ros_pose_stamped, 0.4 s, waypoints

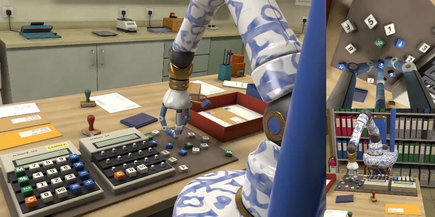R 532 -70 52, 1 1 -100, -15 99 0, 19, tips 0 -16 146, 16 9 146, -16 8 146. Base. Camera -241 437 487, 80 -48 -36, -49 -87 6
pose: {position: {x: 0.5323, y: -0.0704, z: 0.0521}, orientation: {x: -0.073, y: 0.997, z: 0.002, w: 0.004}}
gripper: {position: 0.0188}
thumb: {thumb_x: 0.0000, thumb_y: -0.0160, thumb_z: 0.1460}
index: {index_x: 0.0164, index_y: 0.0089, index_z: 0.1459}
middle: {middle_x: -0.0156, middle_y: 0.0081, middle_z: 0.1462}
base: {forward: 0.0000, left: 0.0000, turn_left: 0.000}

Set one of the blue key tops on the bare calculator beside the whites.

pose: {position: {x: 0.4304, y: 0.0425, z: 0.0733}, orientation: {x: -0.079, y: 0.997, z: 0.004, w: 0.001}}
gripper: {position: 0.0037}
thumb: {thumb_x: 0.0000, thumb_y: -0.0094, thumb_z: 0.1432}
index: {index_x: 0.0074, index_y: 0.0040, index_z: 0.1415}
middle: {middle_x: -0.0046, middle_y: 0.0031, middle_z: 0.1412}
base: {forward: 0.0001, left: 0.0000, turn_left: 0.000}
